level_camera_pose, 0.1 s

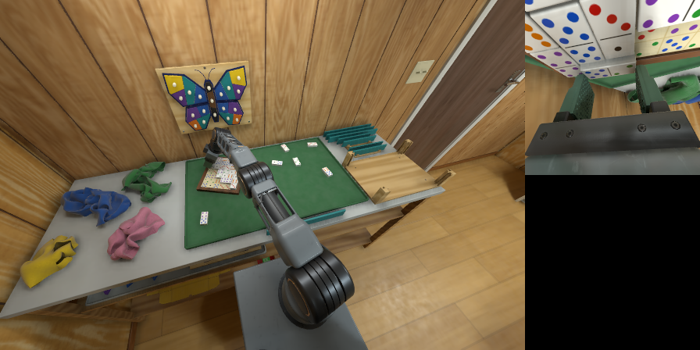R -277 632 664, -49 87 6, -12 0 -99, 56. Base. Camera 689, 0 75 67, 100 0 0
R431658416451587506488500401056 B500500500

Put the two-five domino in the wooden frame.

R431659416451587506488500401046
